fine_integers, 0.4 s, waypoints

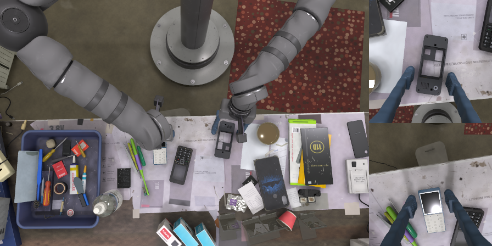R 526 -393 16, 0 0 -100, 37 93 0, 60. L 601 -178 19, 28 -19 -94, -58 -82 0, 68. Camera 610 -348 901, -10 6 -99, 41 91 1
52560,-39251,1587,-5927,-30851,2,5962,60107,-17777,1890,28570,-9075,5036,6762

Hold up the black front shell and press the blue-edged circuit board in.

52563,-39246,1468,-5933,-30845,19,2847,60114,-17780,1858,28578,-9072,5014,6762
